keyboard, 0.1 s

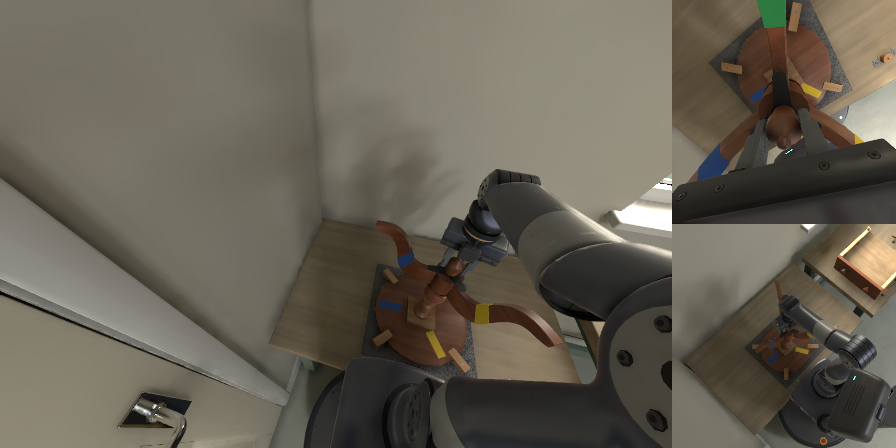R 285 464 288, 0 100 0, 84 0 -55, 37. Base. Camera 785, 0 74 67, 100 0 0

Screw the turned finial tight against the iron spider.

> e12 x7
